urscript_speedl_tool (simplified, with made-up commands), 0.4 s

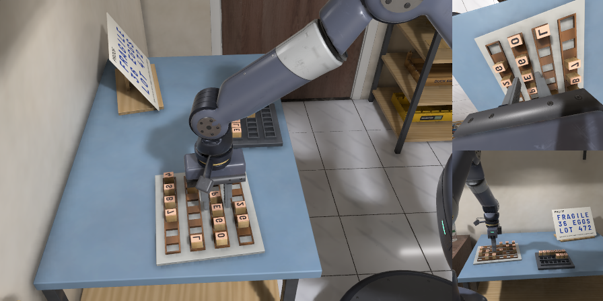R -27 649 569, 1 100 0, -99 1 -13, 32. Camera 698, -1 67 75, 100 1 0

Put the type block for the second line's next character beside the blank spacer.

speedl(in_tool([0.000, 0.000, 0.030, 0.00, -0.02, -0.02]), a=5)
rq_move(216)
